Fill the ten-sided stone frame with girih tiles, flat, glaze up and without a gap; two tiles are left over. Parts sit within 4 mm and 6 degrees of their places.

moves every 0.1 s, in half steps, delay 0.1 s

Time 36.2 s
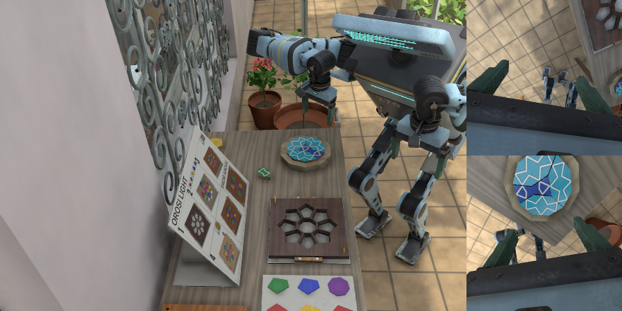C540 R548732571495600504428493569093e504685630 L595703468499600500431499573110e668673464

done
